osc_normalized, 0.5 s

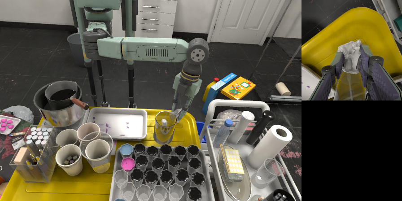R 705 379 917, 14 -10 -99, 57 82 0, 27. Camera 1228 235 1480, -71 4 -70, 0 100 6

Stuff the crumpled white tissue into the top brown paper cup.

[0.036, -0.111, 0.399, 0.065, -0.014, -0.352, 0.57]
